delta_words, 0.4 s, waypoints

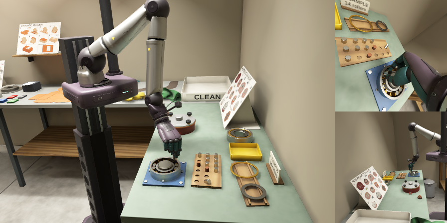R -2 531 876, 0 100 0, 53 0 -85, 4, tips 15 33 124, 16 59 125, 7 44 65, -10 41 58, -21 40 53. Base. Camera 1461, -2 37 93, 100 6 0

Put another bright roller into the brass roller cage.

R left 1 down 4 tipaway 0 close 4t501511497i502490497m500501497r500501498l500502498 B500500500
